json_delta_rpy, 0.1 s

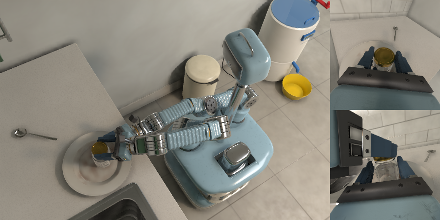R 18 615 995, -5 99 10, 100 5 0, 67. L 13 631 1030, 56 74 -37, 80 -60 1, 59. Camera -508 706 2098, 43 -29 -85, -53 -85 2

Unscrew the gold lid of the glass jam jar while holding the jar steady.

{"right": {"grip": 0.60}, "left": {"position": {"x": -0.3, "y": 0.3, "z": 0.0}, "grip": 0.49}}
